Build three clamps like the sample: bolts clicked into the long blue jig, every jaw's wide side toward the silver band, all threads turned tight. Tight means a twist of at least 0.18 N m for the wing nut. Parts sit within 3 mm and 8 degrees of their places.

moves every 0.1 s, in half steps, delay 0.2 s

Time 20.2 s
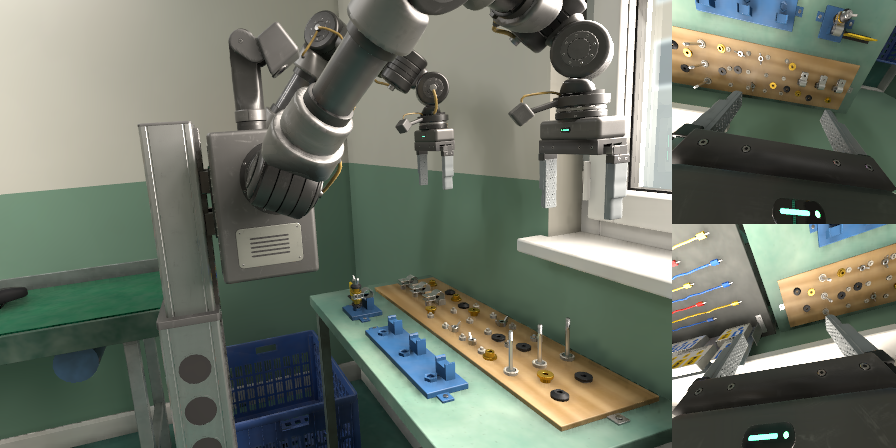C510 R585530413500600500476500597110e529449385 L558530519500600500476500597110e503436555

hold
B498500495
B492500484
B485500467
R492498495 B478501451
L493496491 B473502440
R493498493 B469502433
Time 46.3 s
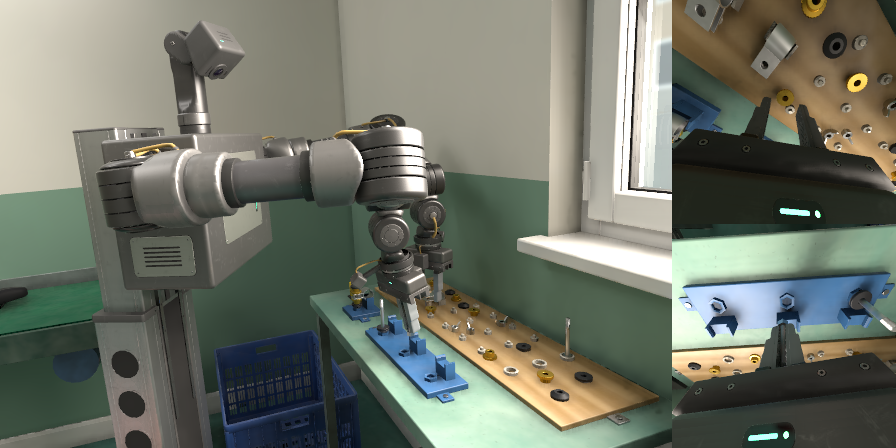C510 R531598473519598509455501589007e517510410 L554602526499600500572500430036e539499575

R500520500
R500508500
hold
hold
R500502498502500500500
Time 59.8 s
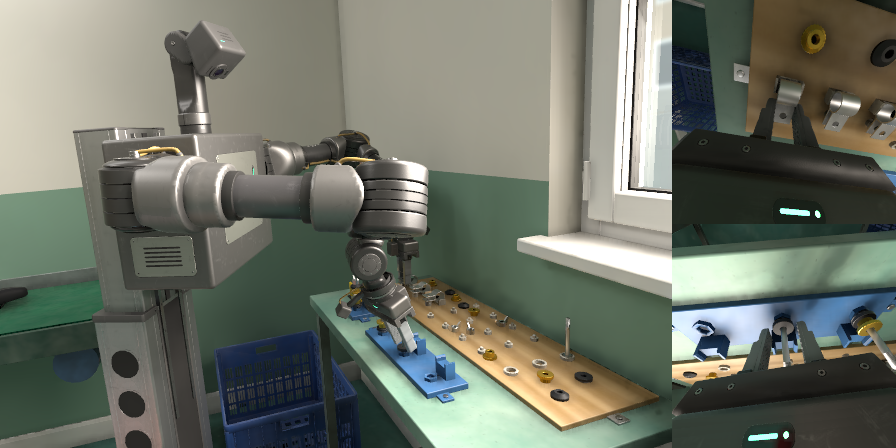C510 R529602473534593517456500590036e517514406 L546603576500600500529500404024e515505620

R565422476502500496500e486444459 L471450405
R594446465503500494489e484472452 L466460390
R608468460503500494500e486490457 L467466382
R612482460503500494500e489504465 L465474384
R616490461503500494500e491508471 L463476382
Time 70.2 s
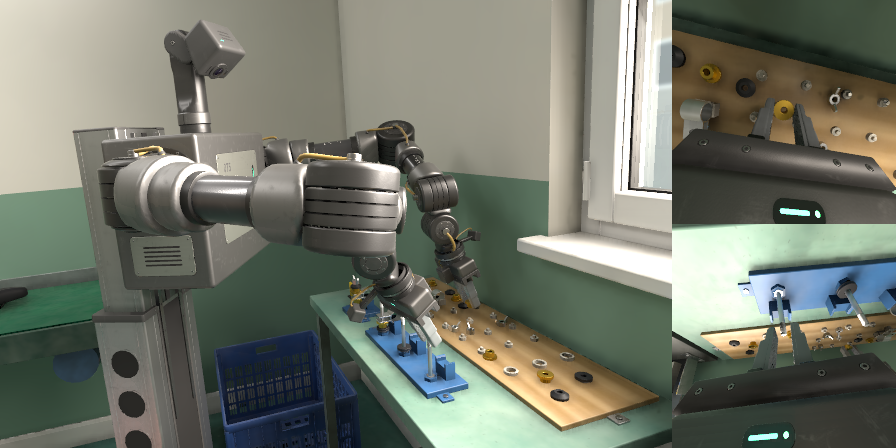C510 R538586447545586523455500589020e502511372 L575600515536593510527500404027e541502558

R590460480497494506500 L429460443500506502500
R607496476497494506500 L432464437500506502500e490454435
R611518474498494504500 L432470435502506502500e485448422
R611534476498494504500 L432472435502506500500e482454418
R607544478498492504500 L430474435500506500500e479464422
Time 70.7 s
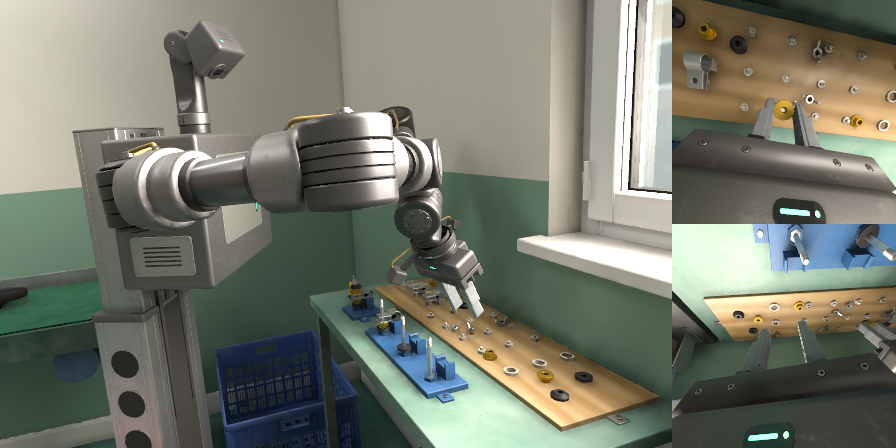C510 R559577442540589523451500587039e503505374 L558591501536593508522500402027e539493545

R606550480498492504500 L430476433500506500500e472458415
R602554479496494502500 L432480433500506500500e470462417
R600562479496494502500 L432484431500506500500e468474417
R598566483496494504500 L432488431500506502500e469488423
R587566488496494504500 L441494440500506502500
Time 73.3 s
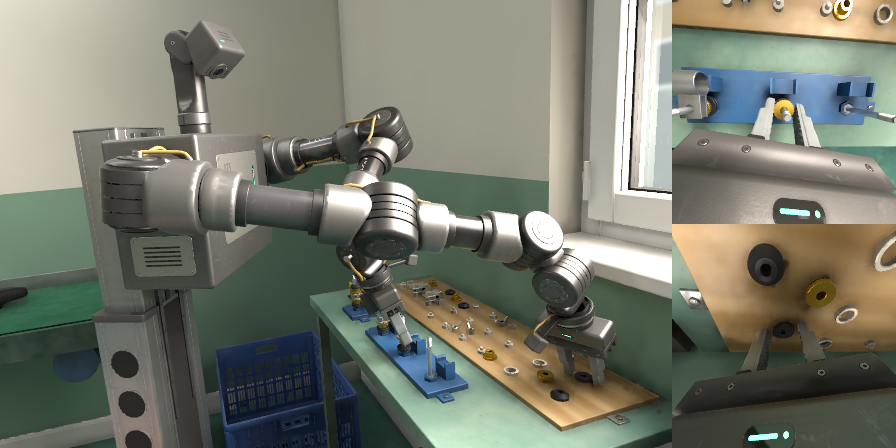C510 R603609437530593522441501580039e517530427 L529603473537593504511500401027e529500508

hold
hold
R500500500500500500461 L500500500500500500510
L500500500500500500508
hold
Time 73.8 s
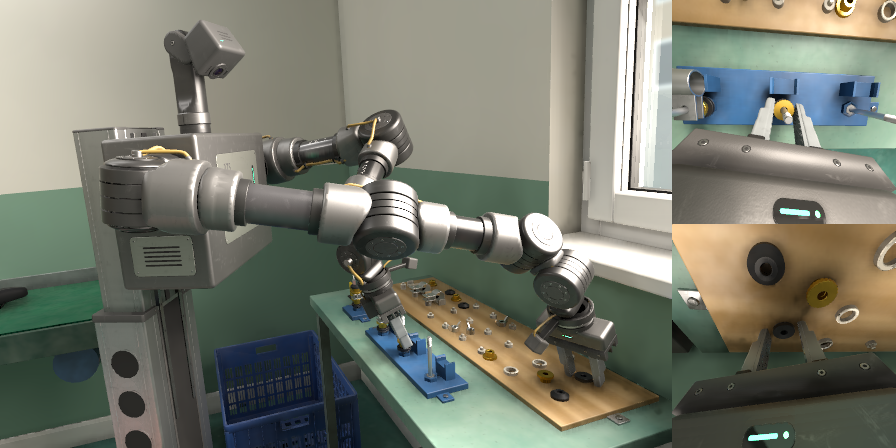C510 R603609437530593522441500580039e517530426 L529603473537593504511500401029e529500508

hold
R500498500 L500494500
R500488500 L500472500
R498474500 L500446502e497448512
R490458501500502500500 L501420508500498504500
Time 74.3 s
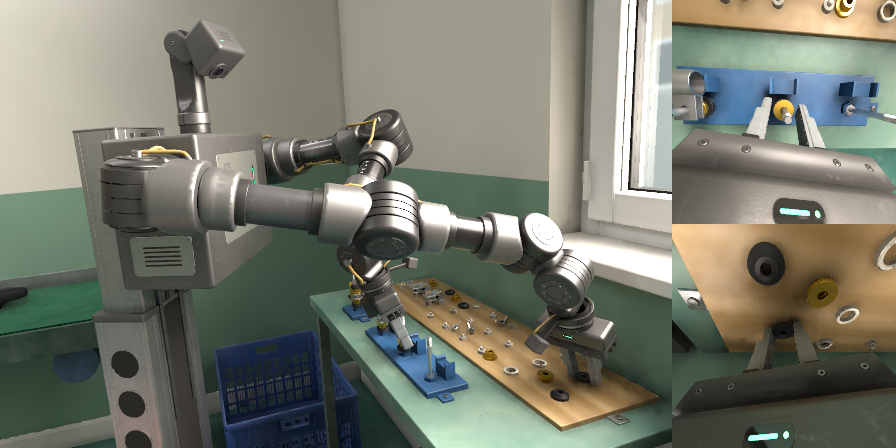C510 R603609437530593522441500580027e517529426 L529602473537593504511500401035e529498508

R478450502 L504406518499496506500
R457446506500504502500 L516416542499496510500
R437448510500504502500e481454380 L526436565499496512500
R422452515502504500500e477462377 L536462586499494512500
R414458516502504500500e472472393 L541482596499494512500
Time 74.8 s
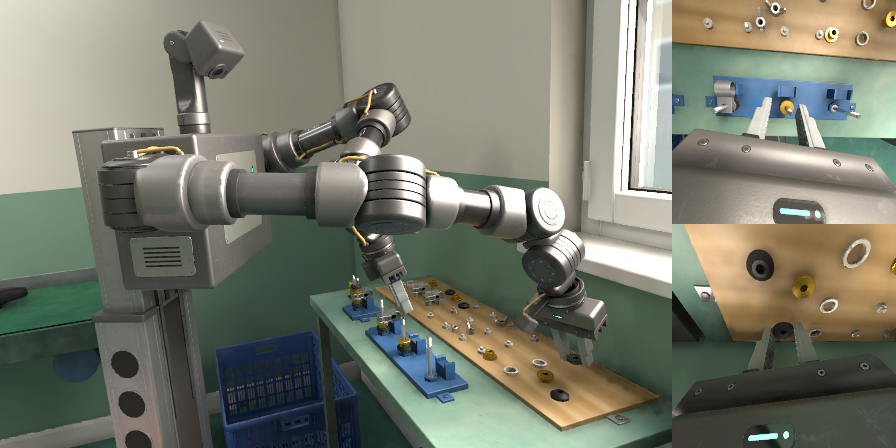C510 R596598438531593520443501582027e517516407 L532583480532595504514500401035e531483522

R406466515500506500500 L542498604499494514500
R402472515500506502500 L542508606497494514500e522508633
R402474515500506502500 L544514605497494514500e516512628
R402480515502506502500 L543522602497494512500e509520619
R400486515502506502500 L541528600499494512500e502524611
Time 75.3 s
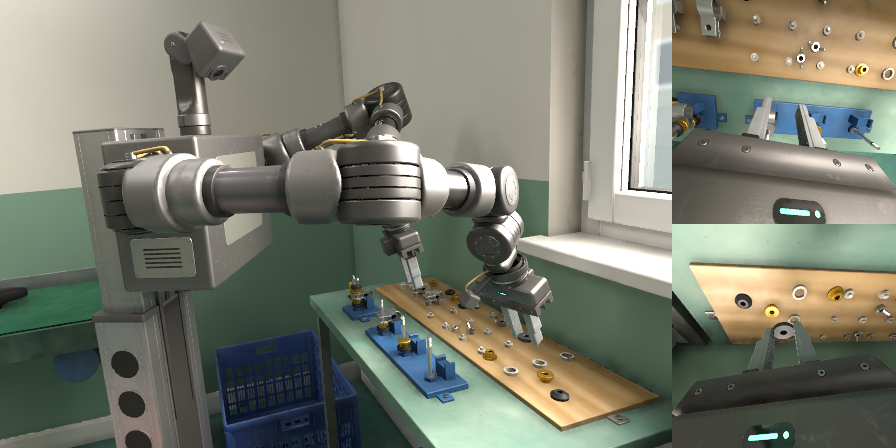C510 R574588441533593519447501584027e510510386 L542582504521598504518500402035e537482552

R400488515502506504500 L541532598499494512500
R400492517500506504500e486486477 L541538596497494514500
R402494517500506502500e491478487 L539544596497494514500
R412500516500506502500 L536544588497494512500
R420506513500506504500 L529546575497494512500
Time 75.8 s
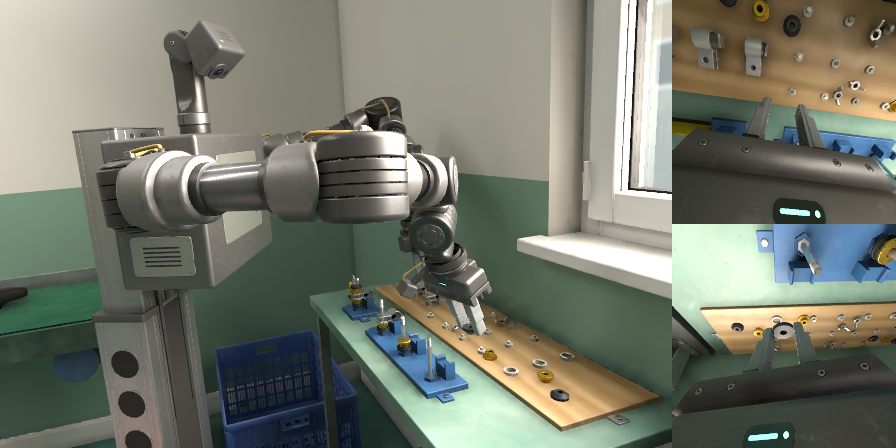C510 R551585445534592518451501587027e505507378 L552590528510599502523500403035e536489577

R439508508500506504500 L521542552497494512500
R457510506500506502500 L511536531497494512500
R474508504 L507524515497496508500
R488504501
hold
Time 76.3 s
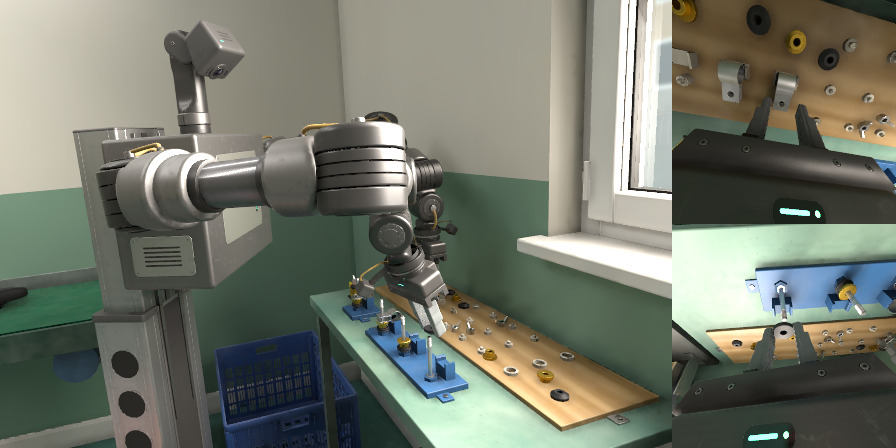C510 R538586447534593516455501589027e505507378 L557600540500600500528500404035e535497587

hold
hold
R500504500502502500500 L498506498502498500500
R500508500 L498512498
R500512500502502500500 L498516500
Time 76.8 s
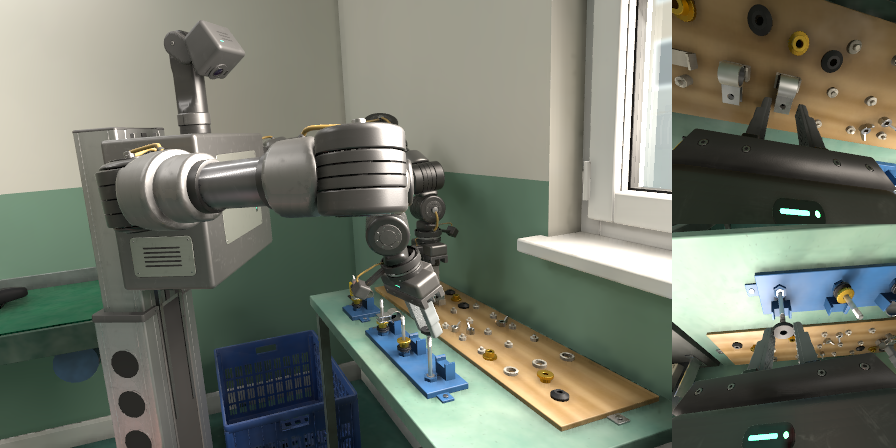C510 R537586447533593516455500589027e505507378 L557600540500600500528500404035e535498587

R500518500 L498516500
R498542502 L498514500
R498564500 L500512500
R500572500 L500512500
R500568500e498550498 L500510500
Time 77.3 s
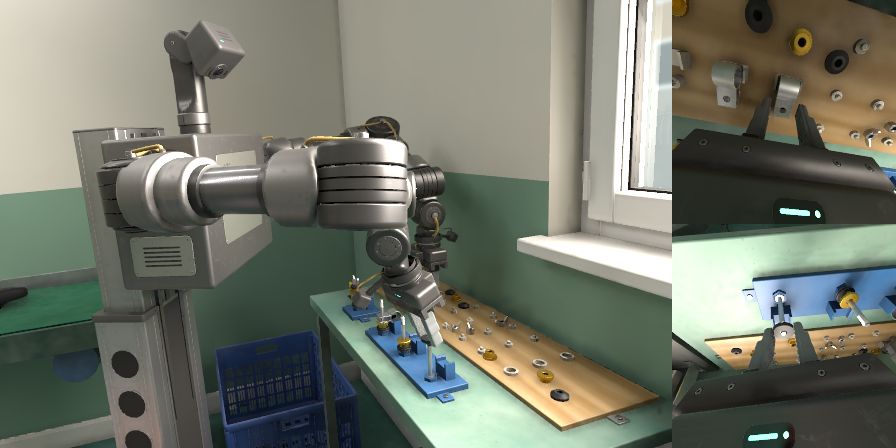C510 R537594447533593517456500590027e505513377 L557604540500600500529500404035e536500586

R500554500e498538500 L500508500
R498540500e498526500 L500506500
R498522500
R500510500 L500502500
hold
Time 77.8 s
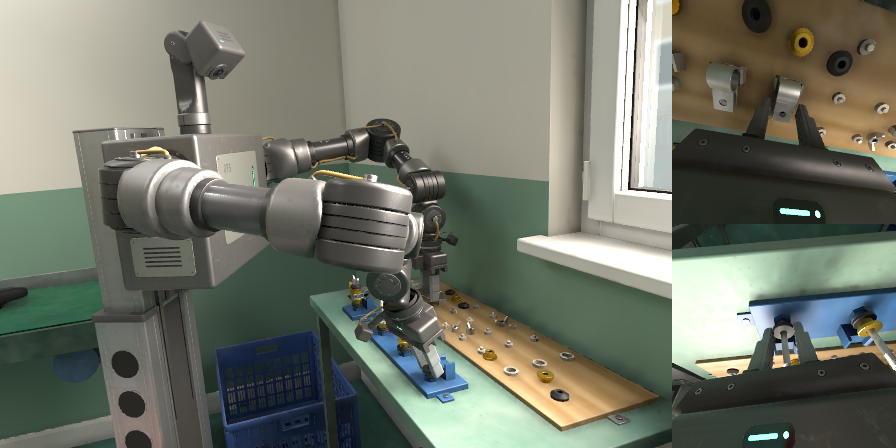C510 R537606447534593517456500590027e505522378 L557606540500600500529500404035e536502585

hold
R500500500500500500510 L500500500500500500465
R500500500500500500509
hold
hold
R500496500 L500496500
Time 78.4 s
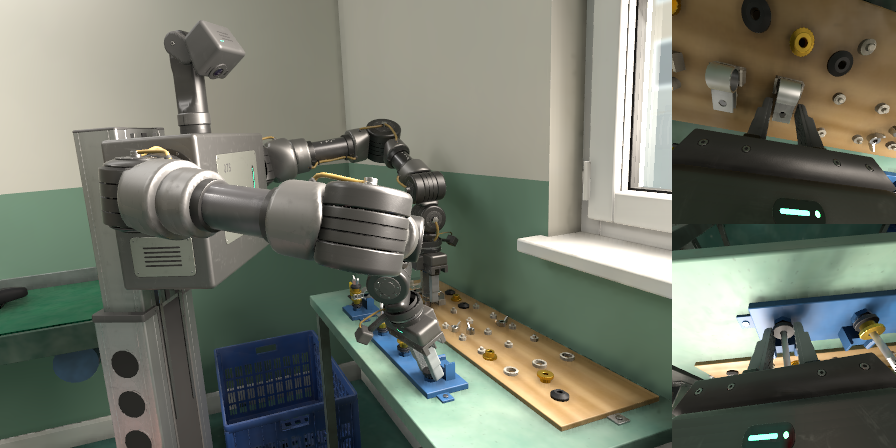C510 R537607447534593517456500590036e505522378 L557606540500600500529500404024e536502585

R500480500 L500484500
R500460500 L498468498
R510442499500500502500 L492452481e497460494
R523434494 L484444460
R547442488498500504500 L474444433
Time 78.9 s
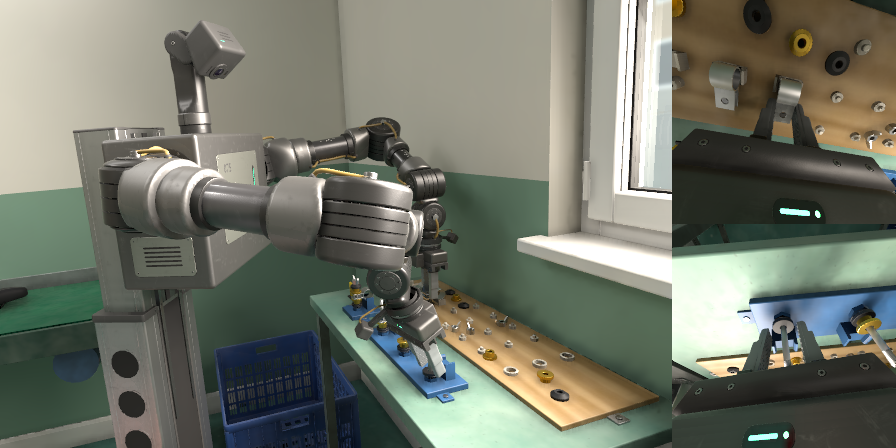C510 R537602447533593517456500590036e505518377 L557602540500600500529500404023e535498586

R568458482497500506500 L464452412
R584474484497500508500 L459462400
R588484482497500506500 L459470398
R590492482497500506500e519486534 L458474394e511480409
R588498482495500506500e520490540 L458478396
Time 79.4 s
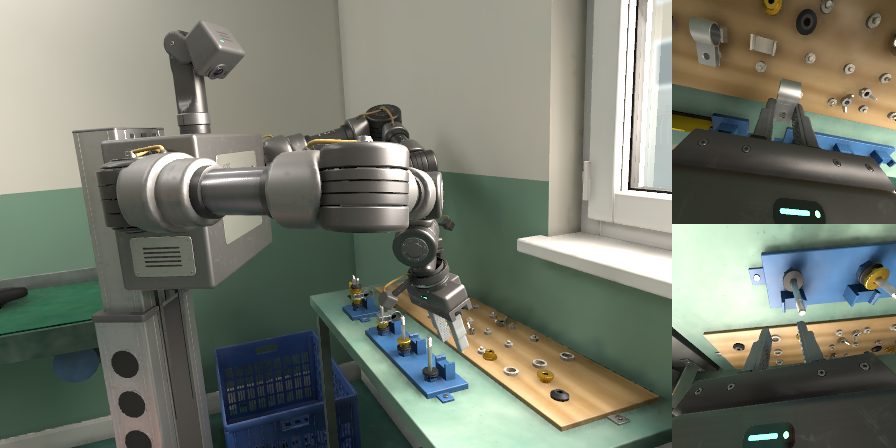C510 R552591444529594515456499590036e507510381 L549591521500600501529500404023e538491571

R588506482e523492550 L458480396
R588514484496500504500e525502557 L458484394
R586522486497500506500 L458488394
R577530489497500506500 L458492396
R563538492495500506500 L461498402
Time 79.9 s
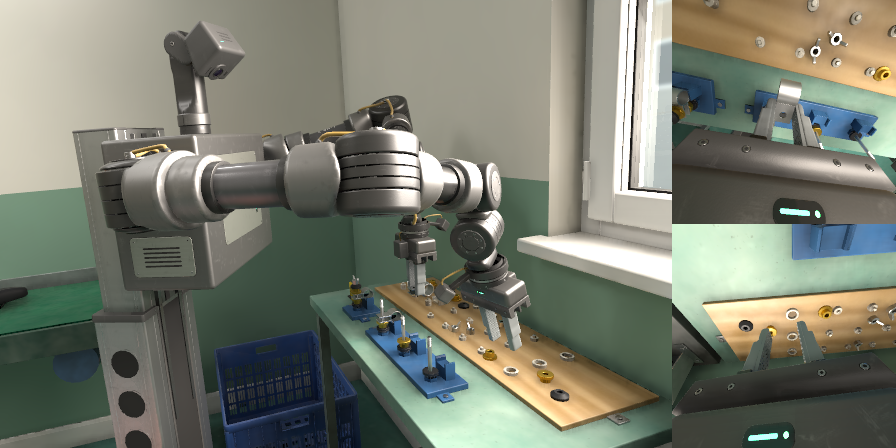C510 R573592440525596513456499590036e513510393 L539586496500600501529501404023e538488547

R547540496496500504500 L464502414
R526538498495500506500 L472506435
R514532499 L480506454
R506520501 L490506475
hold
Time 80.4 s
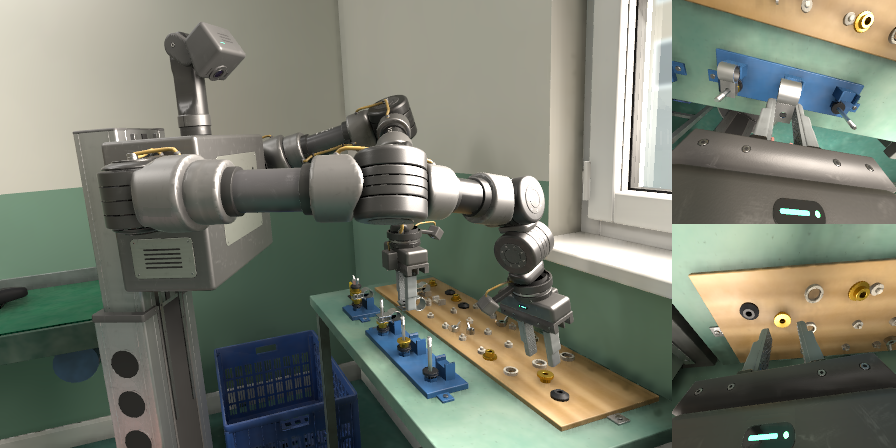C510 R585601438519598511455499589036e517516410 L531586475500600501529501404023e536491529

hold
hold
R502506502498500502500 L498502502
R502514502 L498506502
R502520504498500502500 L498512502
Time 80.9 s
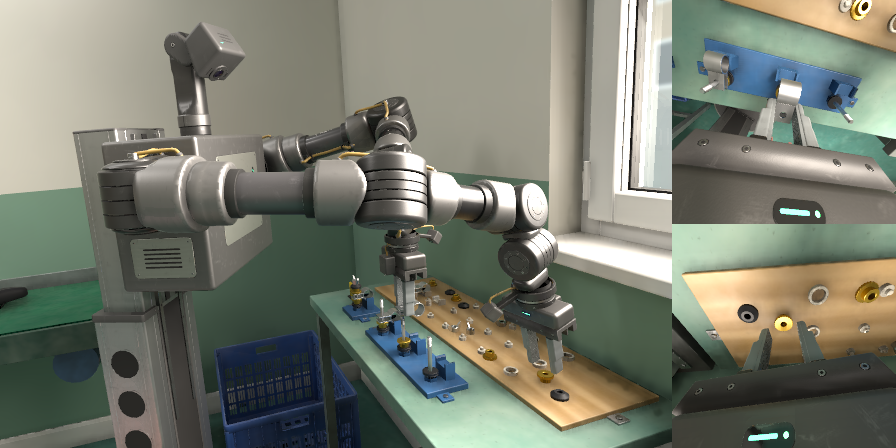C510 R586603438519598510455500590036e517517411 L530587473500600500529500404023e535491528

R502518502 L500518502
R504516502 L500538500e505522494
R502514502 L500556500e505538488
R502512500 L500560500e505542488
R502510500 L500550500e505536494
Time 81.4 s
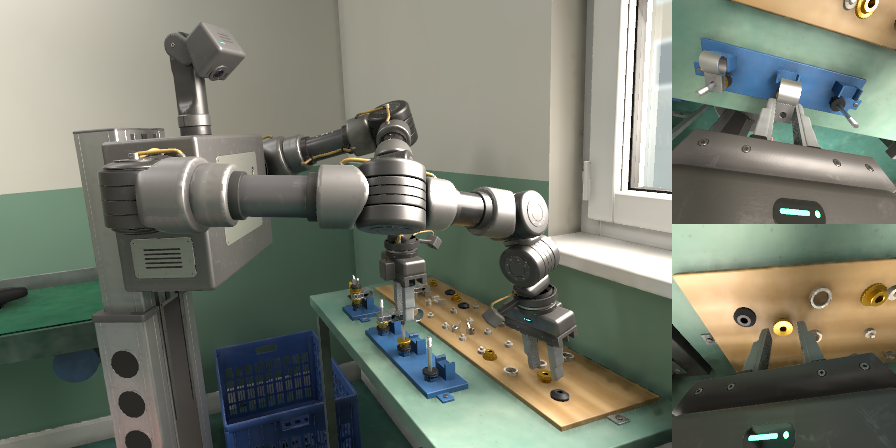C510 R586607439518598509455500590036e518520415 L530592473500600500529501404023e536496527

L500528500498500498500e502518498
R500502502 L500512500
hold
hold
R500500500500500500464 L500500500500500500510
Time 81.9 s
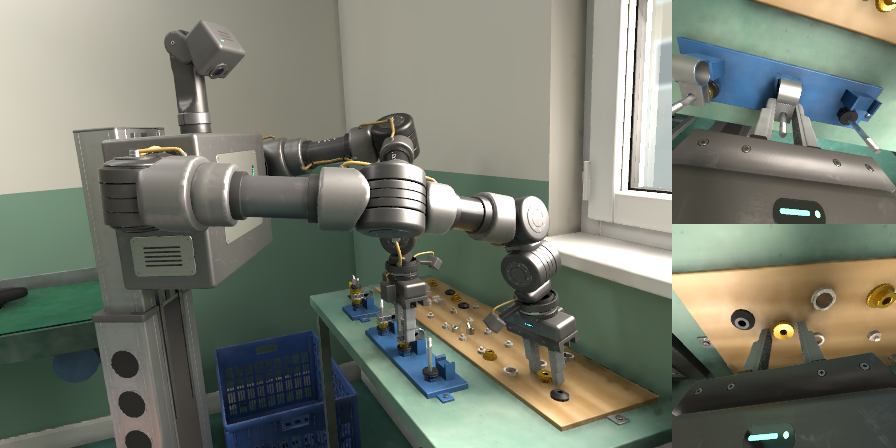C510 R587608439518598509456500590036e518521416 L530601473501600500529500404023e537501526

L500500500500500500508
hold
hold
hold
hold
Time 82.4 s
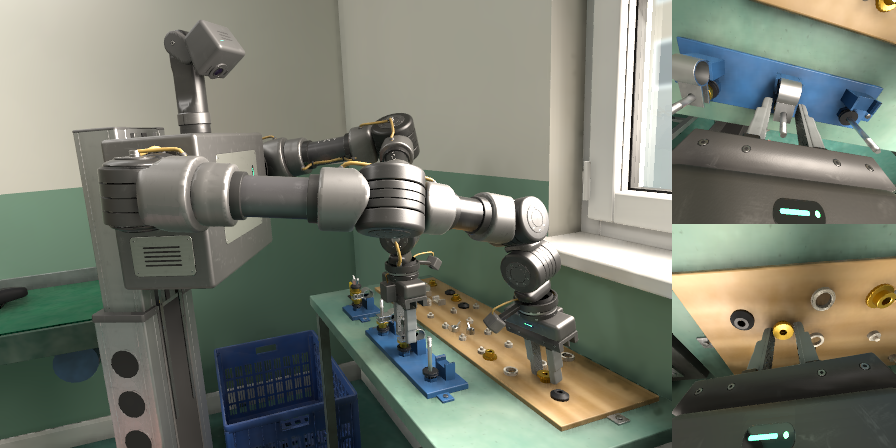C510 R587608439518598509456500590027e518521416 L530601473501600500529500404031e537501526

R500498500 L500494500
R500488500 L500472502
R498474500 L503448508
R494460499 L521442536502500496500
R488450501 L542452570503500490500
R469446505 L555472596505500486500
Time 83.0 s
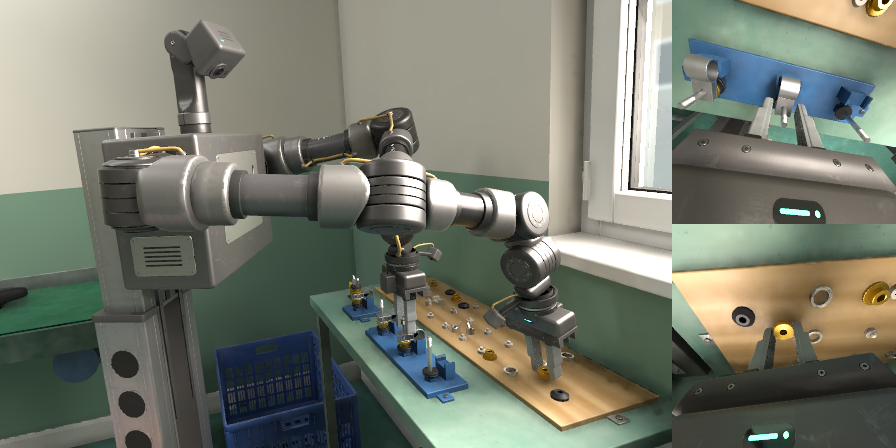C510 R586603439518598509455500590026e518518414 L532592477502600501529500404031e537495529

R447444511 L562488606505500486500e508472583
R429448511 L564500606505500486500
R418454512e480466432 L563504604503500486500
R414462514e480468438 L564508606503500486500
R412466516 L564512608505500486500
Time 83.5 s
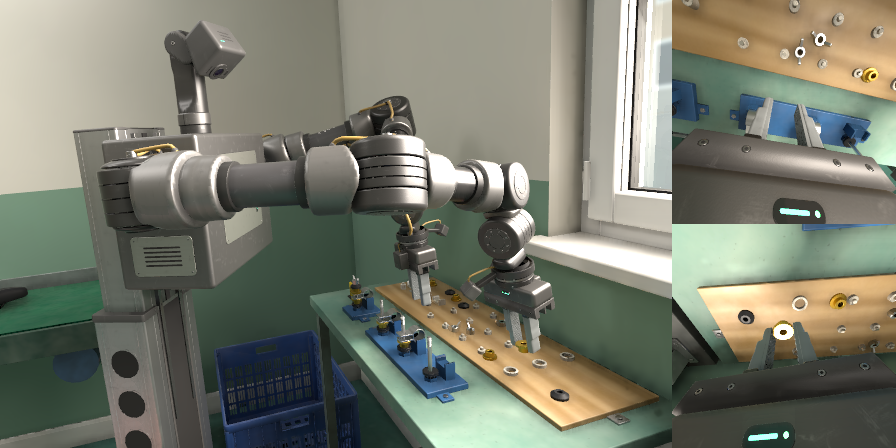C510 R574592441519598509456501590026e515509399 L546590500513599503529500404031e539489549

R410472516 L564516606505500486500
R410476514e483472464 L565518602505500486500
R410482514e484466472 L565520602503500486500e494528590
R410488514e488472479 L565522600503500486500e492538586
R420494515 L559528596505500486500
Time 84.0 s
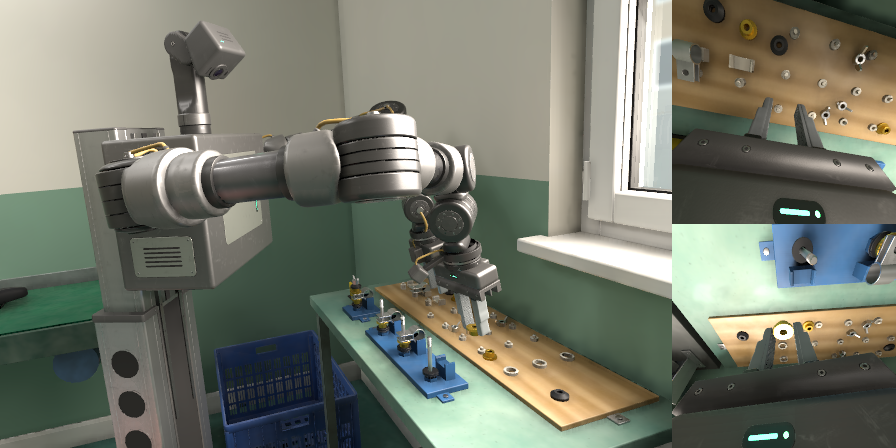C510 R551585445519598509456501590026e510502388 L563595527524597507528500404031e538492570

R435500512 L555530581505500484500e490540561
R451506507e496496496 L543530556505500484500e494544546
R465508505e498492498 L533526535503498486500
R480504502e500492502 L516516518503500490500
L507506507
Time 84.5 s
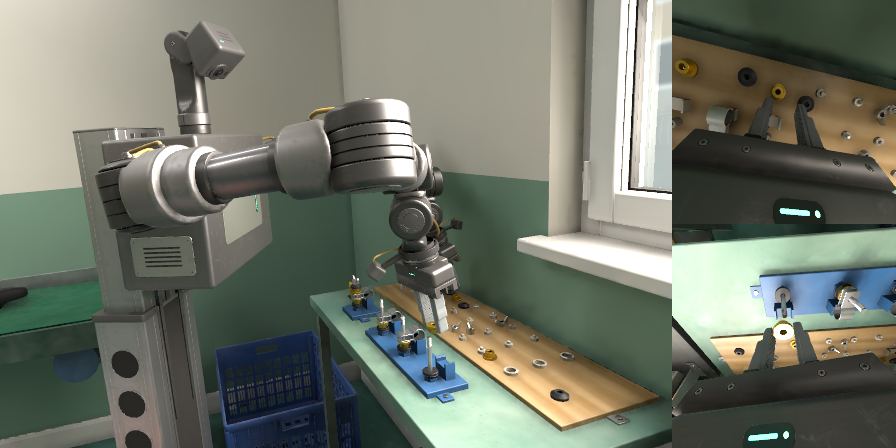C510 R538585447518598509456500590026e509500386 L573601542534593510529500404031e536502584

hold
hold
hold
L498502504500500500497
L497502508
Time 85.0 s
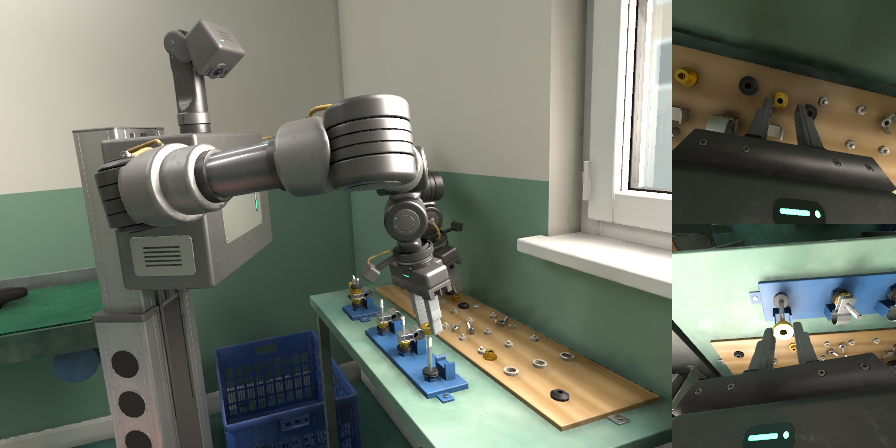C510 R537585447518598509456500590026e509500386 L574602543536593511528500404031e536503584

L497502508
hold
hold
hold
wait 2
R500506500 L502506502498500502500
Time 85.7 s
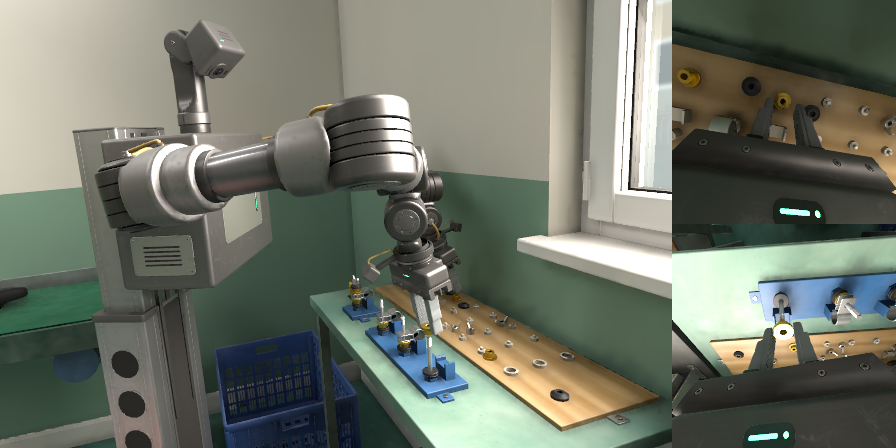C510 R537585447518598509456500590026e509500386 L574602544536593511528500404028e536503585

R500512500500500498500 L504512504
R502516500 L506516505
R502518500 L506514503
R500536500 L504512500
R498554500 L504510500
R500562500 L504510500
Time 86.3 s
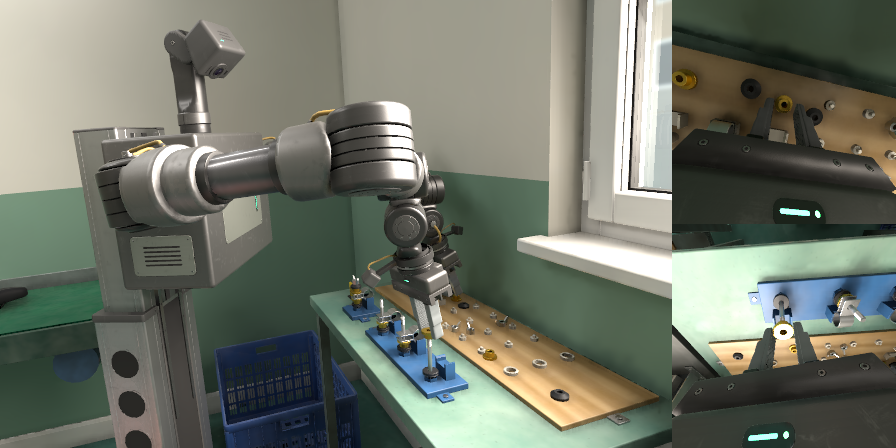C510 R537589447519598509456500590026e509503386 L575605545535593510528500404028e536505586

R500558500 L504510502
R500546500 L502508502
R500534500 L502506500
R498520500 L502504500
R500510500
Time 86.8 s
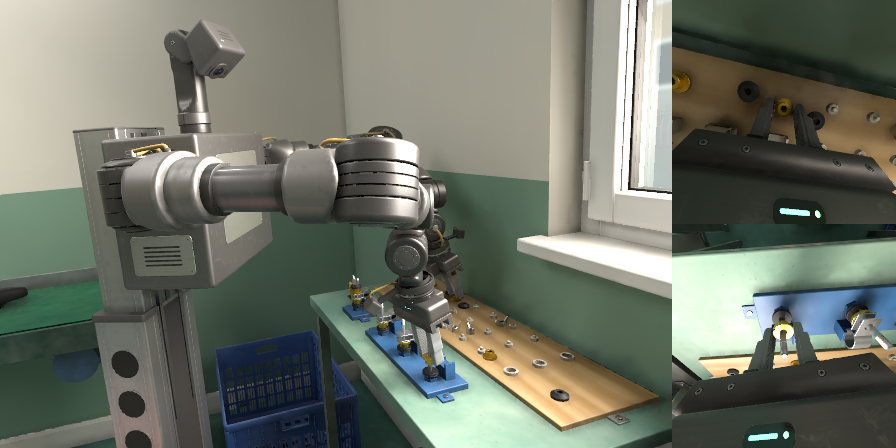C510 R537602447519598509456500590026e510513386 L576607545535593510528500404028e536507586

hold
hold
hold
R500502500500500500510 L500500500500500500472
R500502500500500500508
hold
